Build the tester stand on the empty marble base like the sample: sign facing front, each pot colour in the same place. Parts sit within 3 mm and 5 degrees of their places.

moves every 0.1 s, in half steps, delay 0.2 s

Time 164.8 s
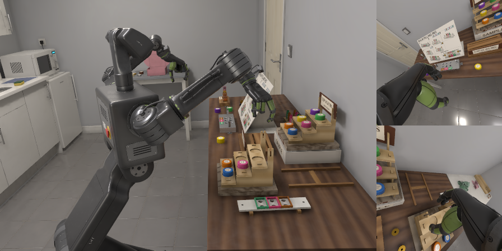C520 R570601553498600500561501421063t515508624i524586625m506586625r490540566l479539560e534539500 L484577654501600499409501458055t515488624i523418626m506418625r490460566l478461560e398570651

R500518508
hold
R498500496500500500500
hold
hold
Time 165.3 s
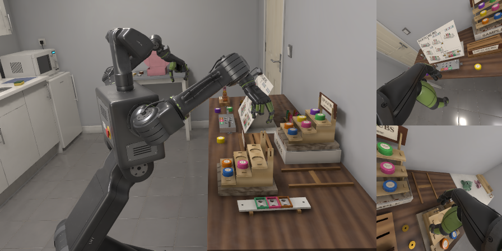C520 R570605557499600501561501421063t515508624i524586625m506586625r490540566l479539560e534542505 L484577654501600500409501458055t515488624i523418626m506418625r490460566l478461560e398570651

B501503501
B503509503
B506515505
B509521506
B511527508
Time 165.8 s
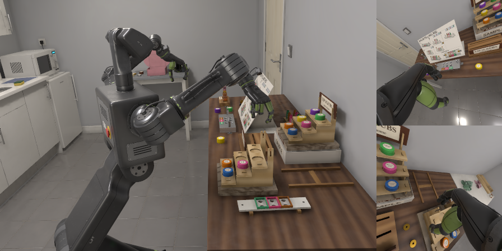C520 R570605561499600501562501421063t515508624i524586625m506586625r490540566l479539560e534542509 L483577657501600500410501457055t515488624i523418626m506418625r490460566l478461560e396570654

B513532510
B515537512
B516542513
B518547514
B520551515
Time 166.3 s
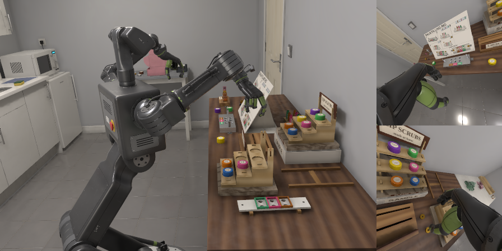C520 R567605586498600500565501424063t515508624i524586626m506586625r490540566l479539560e533542533 L477577679501600500411501454055t515488624i523418626m506418625r490460566l478461560e390570672

B521553517
R500498498 B522556518
B522558518
B523560518
B524561519
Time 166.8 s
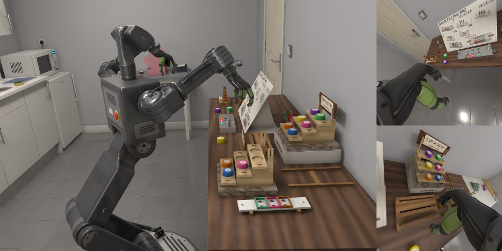C520 R560605626498600500570501428063t515508624i524586625m506586625r490540566l479539560e529542570 L464577713501600500415501448055t515488624i523418626m506418625r490460566l478461560e378570700

B524562519
B523561519
B523561519
B523559518
B522556517
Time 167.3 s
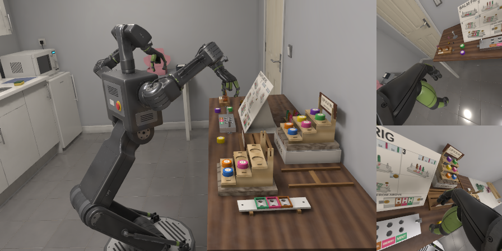C520 R548605671499600500575501433063t515508624i524586626m506586625r490540566l479539560e522542612 L446577750501600500419501442055t515488624i523418626m506418625r490460566l478461560e362570731

B521554517
B519550516
B518547515
B517543513
B515539512
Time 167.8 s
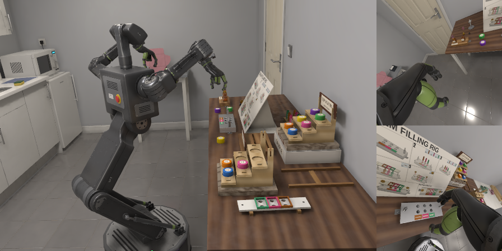C520 R536605708499600500579501438063t515508624i524586626m506586625r490540566l479539560e514542648 L429577781501600500422501437055t515488624i523418626m506418625r490460566l478461560e347570757

B513533510
B511527508
B509522507
B506516505
B504509503
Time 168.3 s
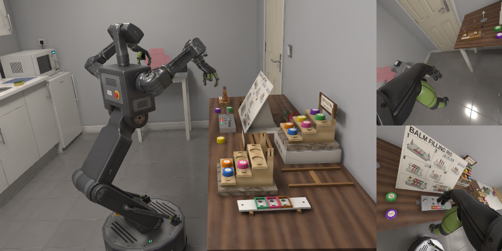C520 R528605730499600500581501441063t515508624i524586626m506586625r490540566l479539560e508542669 L419577799501600500425501434055t515488624i523418626m506418625r490460566l478461560e337570772

hold
hold
hold
hold
hold
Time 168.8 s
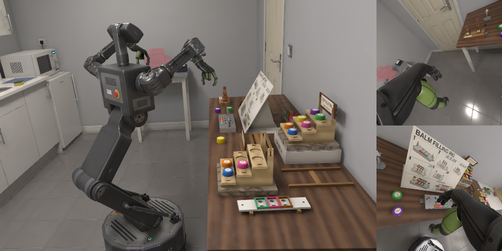C520 R527605732498600500581501441063t515508624i524586625m506586625r490540566l479539560e507542672 L418577801501600500425501434055t515488624i523418626m506418625r490460566l478461560e335570774

R510500518500498500500
R525506539500492500500
R537522555500482500500
R543538563502472498500
R539558559502466498500e499572534
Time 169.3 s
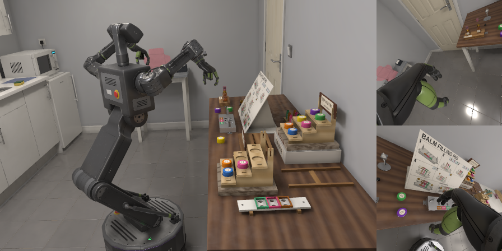C520 R532607740498600499585501447063t515508624i524586626m506586625r490540566l479539560e504547678 L417577801501600500425501434055t515488624i523418626m506418625r490460566l478461560e335570774

R531576549502464498500e512586520
R523590532502466498500e516580508
R518596520502466498500
R510594512502466498500
R506586506502472498500 L500496496
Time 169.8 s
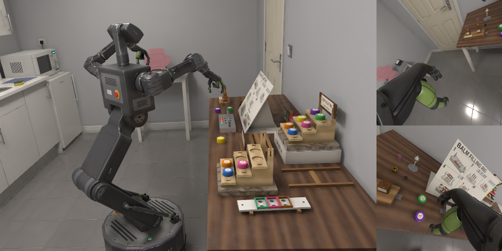C520 R540628752499600499597501475063t515508624i524586625m506586625r490540566l479539560e506566683 L417577801501600500425501434055t515488624i523418626m506418625r490460566l478461560e335570774

R502566500502482500500
R500544498
R500522498
hold
hold
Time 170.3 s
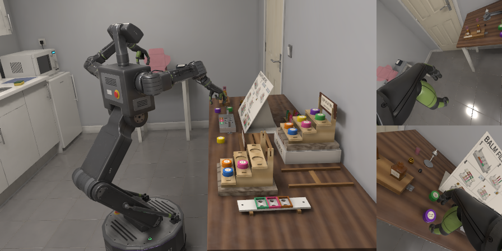C520 R541645753500600500599500489063t515508624i524586625m506586625r490540566l479539560e508574682 L417577801501600500425501434055t515488624i523418626m506418625r490460566l478461560e335570774

hold
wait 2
R502496494
hold
hold
R500498498500498500500
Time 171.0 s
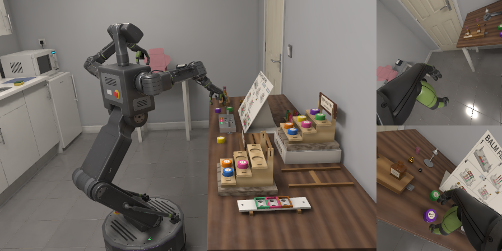C520 R541644753500600500599500489063t515508624i524586625m506586625r490540566l479539560e509574681 L417577801501600500425501434055t515488624i523418626m506418625r490460566l478461560e335570774

hold
R498502496t500505500i500496500m500495500
R498520498
R498540498500500498500i500495500m500495500
R498546498t500504500i500495500m500495500
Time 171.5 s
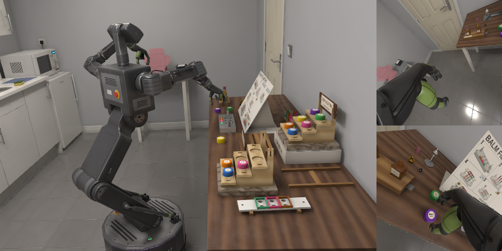C520 R541646753500600500600500490056t515511624i524583625m506583625r490540566l479539560e508575682 L417577801501600500425501434055t515488624i523418626m506418625r490460566l478461560e335570774

R498540498t500504500i500495500m500495500
R500522498502500500500t500504500i500495500m500495500
Rt500504500i500495500m500495500
Rt500504500i500495500m500495500
Rt500504500i500495500m500495500
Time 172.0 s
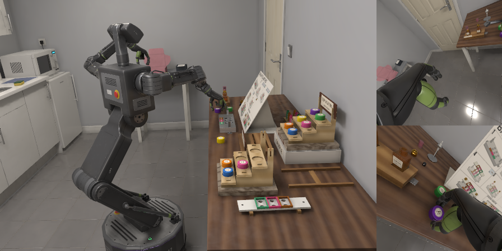C520 R541655753500600500600500490043t515517624i524575626m506575625r490540566l479539560e507580683 L417577801501600500425501434055t515488624i523418626m506418625r490460566l478461560e335570774

Rt500504500i500495500m500495500
Rt500499500i500494500m500499500
Rt500503499i500499499m500499499
Rt500510498i500497499m500497499r500500499l500501498
Rt501516497i499496499m500494498r500500497l501500497
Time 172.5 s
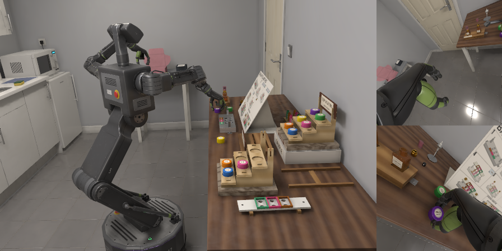C520 R541655753500600500600500490038t515518625i524570626m506571625r490540566l479539560e507580683 L417577801501600500425501434055t515488624i523418626m506418625r490460566l478461560e335570774

Rt501515497i499493499m500493498l501500497
Rm500492498r500500497l501500497
Ri499492499r500500497
R498494496l500500498
R498476496i499492498r500500497l500500498
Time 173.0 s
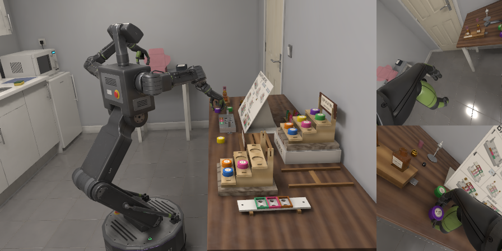C520 R541655753500600500600500490035t515521624i524570626m507571625r490540562l479539555e507580683 L417577801501600500425501434055t515488624i523418626m506418625r490460566l478461560e335570774

R500452496
R502426494t501514498i499493498r500501497l500501498
R500410488
R500402482
R501400474t502515497r500501499l500501499
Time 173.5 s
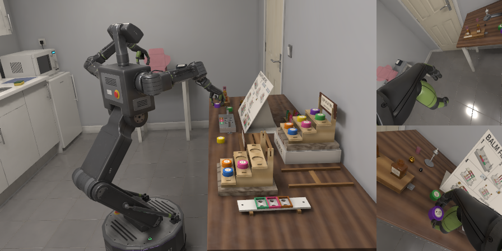C520 R541641752501600500600499490035t515520624i524570625m507570625r490541558l478540553e510571680 L417577801501600500425501434055t515488624i523418626m506418625r490460566l478461560e335570774

R503404462
R503410450
R503422436t501515497r500501499l500501499
R504432426
R504446412
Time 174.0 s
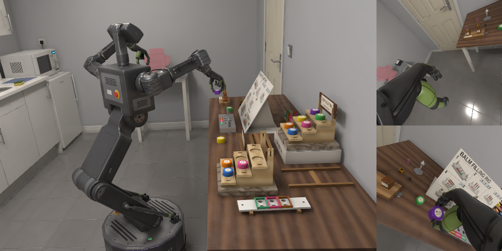C520 R541616742501600501600499490035t516520624i524570625m507570625r490542557l478541551e516555667 L417577801501600500425501434055t515488624i523418626m506418625r490460566l478461560e335570774

R504464406
R504482406
R504498416
R503516444
R503526474
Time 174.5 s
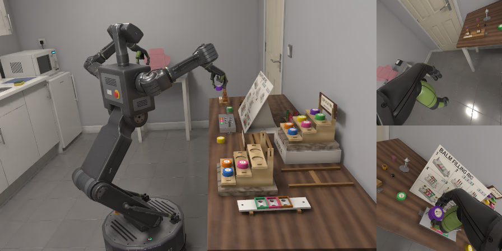C520 R542608718501600501600499491035t516520624i524570625m507570625r490542556l478542551e524548644 L417577801501600500425501434055t515488624i523418626m506418625r490460566l478461560e335570774

R500520492498498500500
hold
hold
hold
R500498496 B500499499
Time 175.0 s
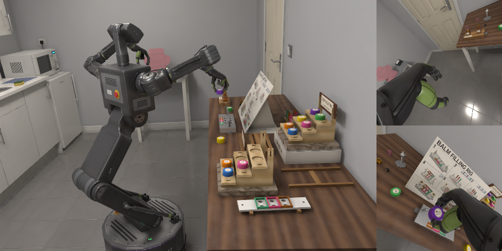C520 R543612715501600500600499491035t516520624i524570625m507570625r490542556l478542551e525549642 L417577801501600500425501434055t515488624i523418626m506418625r490460566l478461560e335570774

B499493492
B498483480
B495470465
B493458452
B491448441
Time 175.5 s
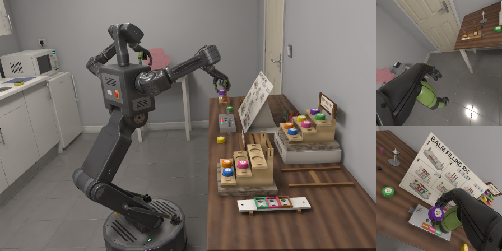C520 R549612703501600500599499486035t516520624i524570625m507570625r490542556l478542551e527549629 L428578796501600499421501438055t515488624i523418626m506418625r490460566l478461560e346570772

B490443435
B489439430
B488438428
R494494504500500500500 B488439428
B490444434
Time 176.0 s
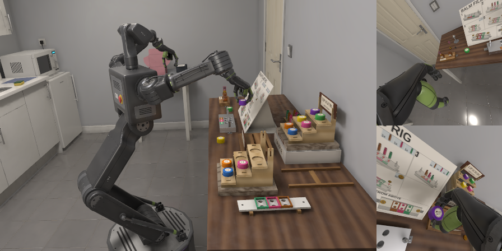C520 R570612638501600500592499462035t516520624i524570625m507570625r490542556l478542551e531549573 L477577757501600499409501460055t515488624i523418626m506418625r490460566l478461560e390570756

B491450441
Rt500515497r499501499 B493458452
R496498506 B495468464
B497481478
B499493491
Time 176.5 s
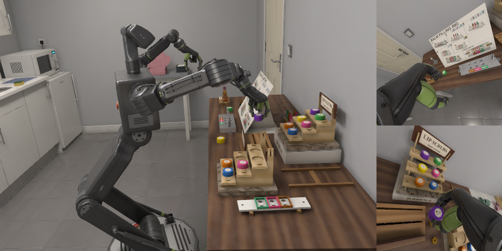C520 R574612582501600501583500444035t515520624i524570625m507570625r490543556l478542551e523549527 L507576718501600500402501479055t515488624i523418626m506418625r490460566l478461560e422570735

hold
hold
hold
hold
hold
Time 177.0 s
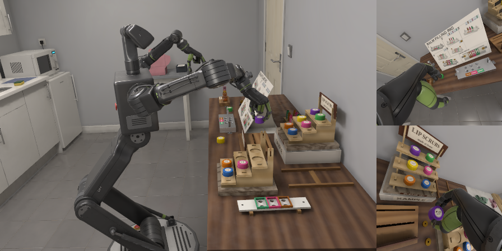C520 R574612580501600500582499442035t515520624i524570625m507570625r489543556l478542551e522549525 L509577717501600499402500480055t515488624i523418626m506418625r490460566l478461560e424570733

hold
hold
hold
hold
R496476492
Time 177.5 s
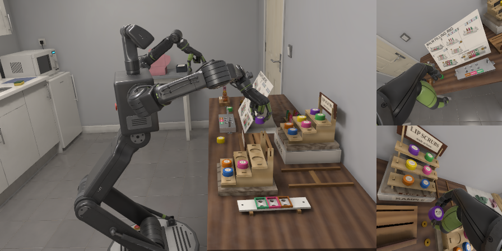C520 R574612579501600500582499442035t515520624i524570625m507570625r489543556l478542551e522549524 L509577716501600499402501481055t515488624i523418626m506418625r490460566l478461560e424570733

R492454480
R485446456
R477454432
R472472413
R468490403
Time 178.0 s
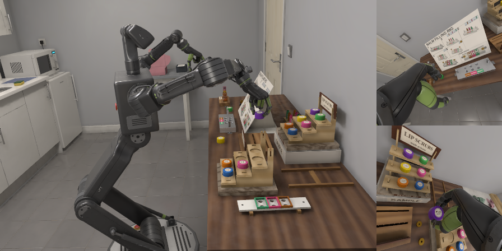C520 R571602570501600500582499442035t515520624i524570625m507570625r489543556l478542551e517546515 L509577716501600499402501481055t515488624i523418626m506418625r490460566l478461560e424570733

R468506401
R468518405
R470536413498498500500
R474552421
R479568442e467536455
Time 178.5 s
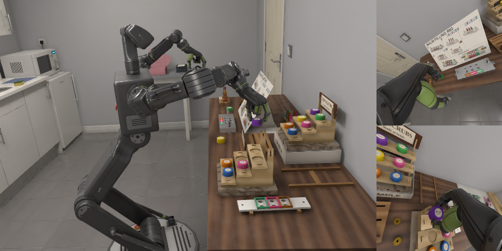C520 R563605545501600500582499443035t515520624i524570625m507570625r489543556l478542551e504552493 L509577716501600499402501480055t515488624i523418626m506418625r490460566l478461560e424570733

R487574462
R494560482
R496544494
R498522500
hold
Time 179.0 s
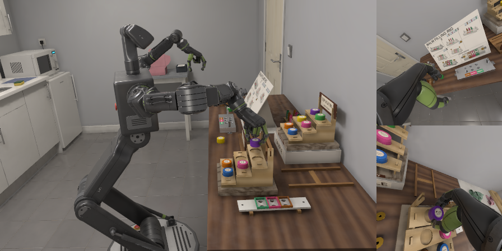C520 R560622536501600499582498443035t515520624i524570625m507570625r489543556l478542551e500560486 L509577716501600499402501480055t515488624i523418626m506418625r490460566l478461560e424570733

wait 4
R500498500
hold
R498498500
hold
hold
hold
R498502500
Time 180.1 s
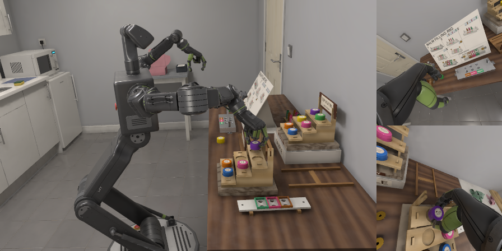C520 R560623536501600499582498443035t515520624i524570625m507570625r489543556l478542551e500560486 L509577716501600499402501480055t515488624i523418626m506418625r490460566l478461560e424570733

R498506500500498500500
R498508500
R498508498500498500500
R498508498
R498506498
R498506500
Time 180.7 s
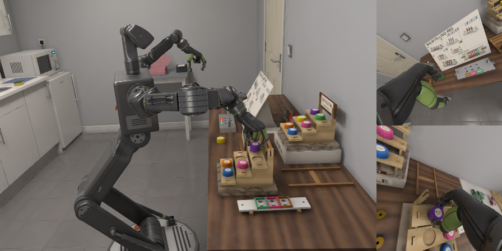C520 R560625537501600499583498444035t515520624i524570625m507570625r489543556l478542551e500561486 L509577716501600499402501480055t515488624i523418626m506418625r490460566l478461560e424570733

R498506500
R498504500
R498504498
hold
hold
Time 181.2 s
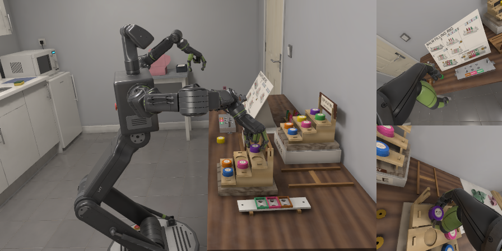C520 R560627537501600499583498444035t515520624i524570625m507570625r489543556l478542551e501562487 L509577716501600499402501481055t515488624i523418626m506418625r490460566l478461560e424570733

hold
Rt501507499i500497500m500496499
Rt499500500i500499500m500499500
Rt500498500i500502500m500502500
Rt500496500i500504500m500504500
Rt500490500i500512500m500512500r500499502l500499501
Rt500488500i500514500m500514500r501497503l501497503
Rt500492500r500498506l500499504
Rt500497500m500504500r500499504l501499503
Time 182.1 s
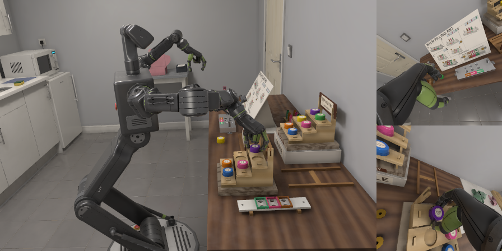C520 R560627536501600499583498444052t515512625i524579626m507579626r490542557l478541551e501562487 L509577716501600499402501480055t515488624i523418626m506418625r490460566l478461560e424570733

Ri500501500l501499505
Rr500500502
R498484500r500500502l500500504
R498462500r500500502l500500502
R486448512r500500502
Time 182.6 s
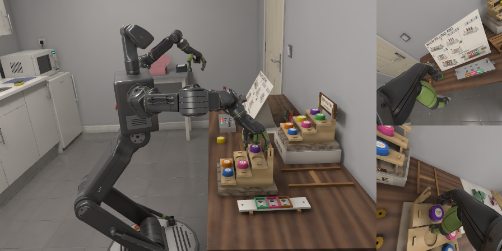C520 R560627537501600499583498444064t515507625i524586626m507586626r490540562l479539558e500562487 L509577716501600499402501480055t515488624i523418626m506418625r490460566l478461560e424570733

R463446533r500500502
R443458553r500500502e512466520
R431476565
R426490572
R430498577
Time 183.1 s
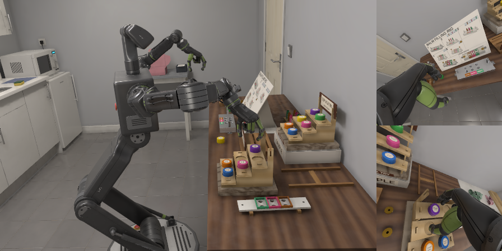C520 R552616545502600499583498444064t515507625i524586626m507586626r490540566l478539560e502555490 L509577716501600499402501480055t515488624i523418626m506418625r490460566l478461560e424570733

R434502581
R440504583e552470589
R448504589e552470603
R458506593502502502500e548476611
R468510597e535466623
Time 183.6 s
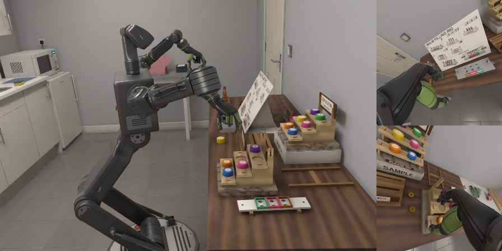C520 R534616567502600499583498444064t515507625i524586626m507586626r490540566l478539560e516547512 L509577716501600499402501480055t515488624i523418626m506418625r490460566l478461560e424570733

R478512598e523472625
R488514598e520494616
R496520598e518514606
R504524596e512522602
R510530596e508528596
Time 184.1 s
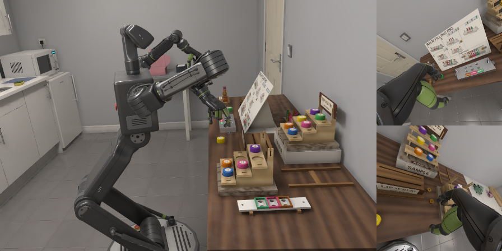C520 R528619595501600499583499444064t515507625i524586626m507586626r490540566l478539560e523544544 L509577716501600499402501480055t515488624i523418626m506418625r490460566l478461560e424570733

R514538592e504534592
R516546586
R514556574e503562570
R513568558e511592546
R507566538504498500500e511598528
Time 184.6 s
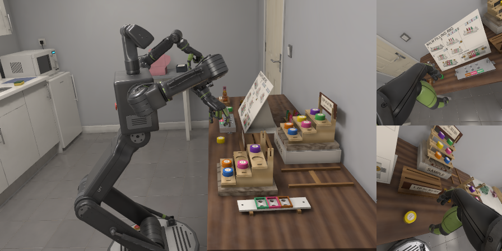C520 R531630620500600499583500444064t515507625i524586626m507586626r490540566l478539560e524555568 L509577716501600499402501481055t515488624i523418626m506418625r490460566l478461560e424570733

R504550516e508578512
R502532502e504550504
R500512498e502526500
R498502498500500498500e500510502
Re498498506
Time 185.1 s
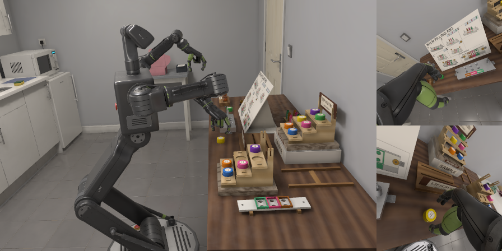C520 R533644628500600501583501444064t515507625i524586626m507586626r490540566l478539560e526572571 L509577716501600499402501481055t515488624i523418626m506418625r490460566l478461560e425570733

hold
hold
R500518496t500504500i500496500m500495500e502528498
R500542494e502554494
R498548496t500504500i500496500m500495500e500560496
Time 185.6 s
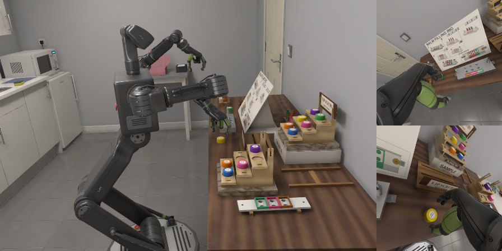C520 R533644628501600501583500444064t515507625i524586626m507586626r490540566l478539560e526574571 L509577716501600499402501480055t515488624i523418626m506418625r490460566l478461560e425570733

R498540498t500504500i500495500m500495500e498556494
R498522498500498500500t500504500m500495500
Rt500504500i500495500m500494500
R498498498t500504500i500495500m500494500
Rt500504500i500494500m500494500
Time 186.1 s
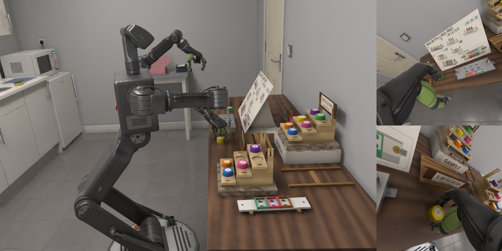C520 R533654628500600500583500444049t515514625i524579626m507577626r490540566l478539560e526585570 L509577716501600499402501481055t515488624i523418626m506418625r490460566l478461560e425570733

Rt500504500i500494500m500494500
Rt500505500i500494500m500494500
Rt500500499i500494500m500499500
Rm500500499
Rt500507499i499497499m500496498
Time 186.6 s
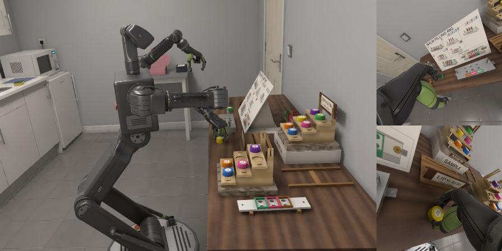C520 R533654628500600500583500445037t515518625i524570626m507570626r490540566l478539560e526585570 L509577716501600499402501480055t515488624i523418626m506418625r490460566l478461560e425570733

Rt501514498i499496498m500493498r500500497l501501498
Rt501511499i499498499m500495499
Rt501511499i500496499m499495499r500500497l501500497
R498494498t501512498i499495499m499494498r500500497l501500498
R498476496l500500498e502496494
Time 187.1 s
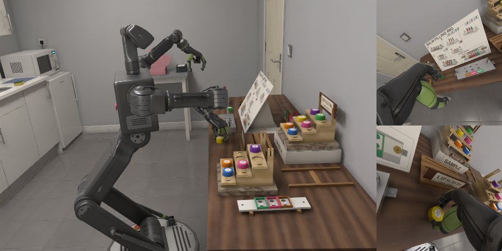C520 R533654628500600500583500445036t515518624i524569625m507569625r490540563l479540558e526585570 L509577716501600499402501480055t515488624i523418626m506418625r490460566l478461560e425570733

R500452492502504500500r500500497l500500498e504474494
R502432478500512500500l500500498e506436492
R505424462500518500500r500501497l500501498e504408486
R507430444500526500500t500512498i500494499m500493498l500501498e500402478
R507444434500532500500t500514498i500493499r500501498l500501498e499418466
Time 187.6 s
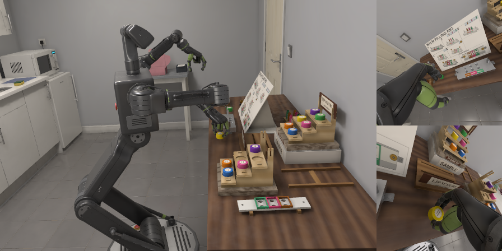C520 R534643625500600501580500440035t515519624i523569625m506569625r490540560l479540554e527573567 L509577716501600499402501481055t515488624i523418626m506418625r490460566l478461560e424570733

R509454430500536500500t501515497m500492497r500501498l500501498e497436464
R510464426500536502500i499493498e499456454
R510470424500534502500r500501499l500501499e497460452
R510474420498534500500r499501499e495462452
R510478420498536500500e495468448
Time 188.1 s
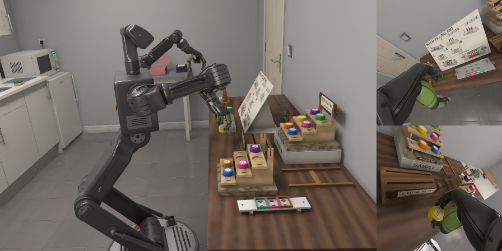C520 R536631607500600501558501419035t515519624i524569625m506569625r490542556l478541551e527556555 L509577716501600499402501480055t515488624i523418626m506418625r490460566l478461560e425570733

R508482420500534500500e491468450
R510484418500534500500e489472446
R510488418500534500500
R510490420500534500500
R510490420500534500500
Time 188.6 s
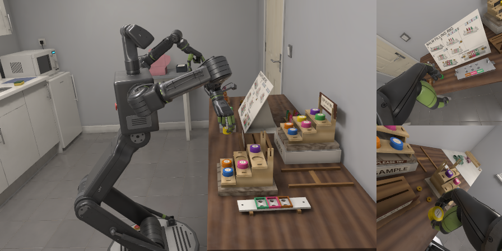C520 R539626586501600501530501404035t515519624i524569625m506568625r489542556l478542551e525548539 L509577716501600499402501480055t515488624i523418626m506418625r490460566l478461560e424570733

R510492420498534500500
R510494420498534500500
R510496418500534500500
R510496418500534500500
R510498416500534500500e477504444
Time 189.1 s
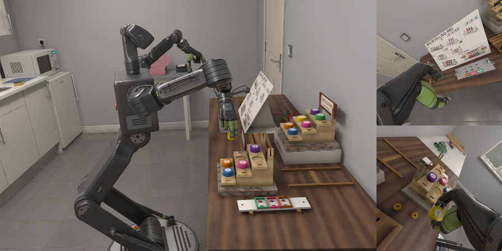C520 R542624564501600501498501400035t515519624i524569625m506568625r489542556l478542551e521549521 L509577716501600499402501481055t515488624i523418626m506418625r490460566l478461560e424570733

R512500416500534500500
R512510418500526500500
R510520424500518500500
R505528450500510500500
R500530478
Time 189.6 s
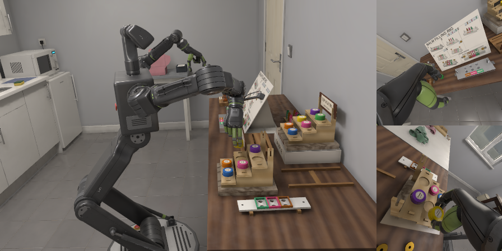C520 R545626542501600501470501405035t515519624i524569625m506568625r489542556l478542551e515553506 L509577716501600499402501480055t515488624i523418626m506418625r490460566l478461560e424571733

R498520496
hold
R498498500
hold
hold
